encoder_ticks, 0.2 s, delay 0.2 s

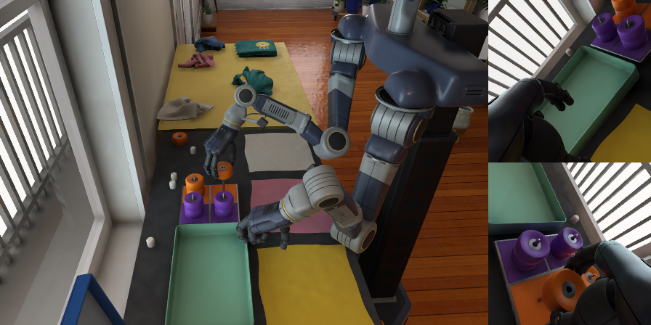R joints -65 49 64 96 -19 -90 -47, 496 12 119, 0 0 -100, 76 66 -1, 50, tips 16 13 124, 24 79 125, 6 78 125, -10 43 56, -22 42 51. L joints 42 25 -2 116 37 -115 -37, 398 339 153, 0 0 -100, -94 35 0, 75, tips 14 -2 124, 24 -91 126, 6 -92 125, -10 -40 66, -21 -39 60. Torso joints 555. Base. Camera 484 958 848, -5 -80 -60, -100 6 0
1314,2610,2771,3142,1828,1027,1511,50,16,13,124,24,79,125,6,78,125,-10,43,56,-22,42,51,2530,2329,2023,3371,2466,739,1630,75,14,-2,124,24,-91,126,6,-92,125,-10,-40,66,-21,-39,60,555,0,0,2048

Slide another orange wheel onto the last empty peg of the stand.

1305,2583,2787,3132,1850,1055,1513,36,16,31,122,22,70,124,6,69,123,-11,43,55,-21,41,51,2530,2329,2023,3372,2466,739,1630,74,14,-2,124,24,-92,125,6,-92,125,-10,-40,66,-21,-39,59,555,0,0,2048
